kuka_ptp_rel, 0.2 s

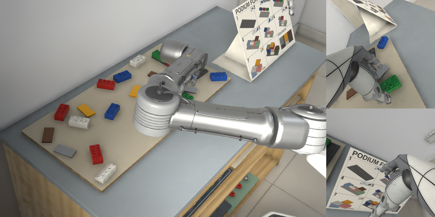R joints 84 60 -40 100 -108 100 -129, 610 -177 299, 0 0 -100, 100 0 0, 104, tips 9 -10 133, 25 112 135, 7 113 135, -11 113 131. L joints 71 79 -72 122 96 -44 -6, 582 228 70, 0 0 -100, -46 89 0, 53, tips 11 -8 136, 23 -95 138, 5 -62 121, -11 -43 71. Torso joints 567. Base. Camera -295 985 979, 60 -45 -66, -54 -84 9

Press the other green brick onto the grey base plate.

L: GRIP(72.5)
L: SET_thumb({thumb_x -0.7, thumb_y 7.7, thumb_z -2.0})
L: SET_index({index_x -2.6, index_y -8.6, index_z -2.0})
L: SET_middle({middle_x 1.0, middle_y 4.6, middle_z -21.0})
